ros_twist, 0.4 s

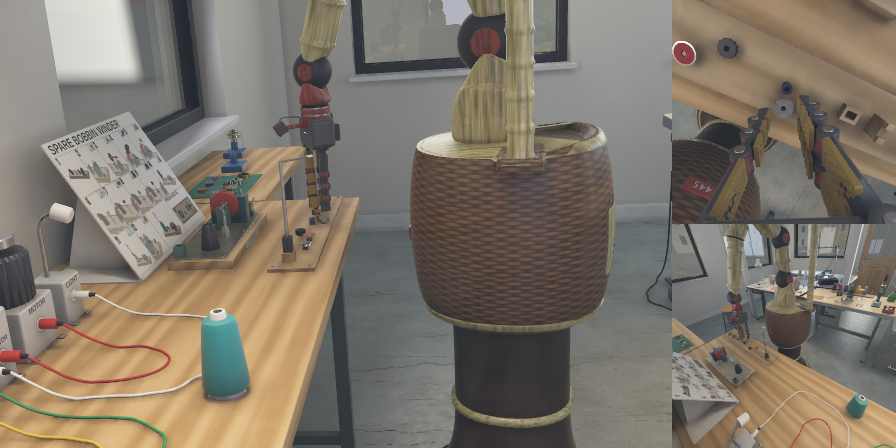R 403 -34 61, 0 1 -100, 58 -81 0, 30. Base. Camera -76 1525 471, 27 -92 -28, -96 -26 -7

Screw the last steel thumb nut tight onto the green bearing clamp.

twist: {linear: {x: -0.001, y: -0.001, z: -0.003}, angular: {x: 0.00, y: 0.00, z: 0.00}}
gripper: {position: 0.030}
cmd_vel: {linear: {x: 0.000, y: 0.000}, angular: {z: 0.000}}
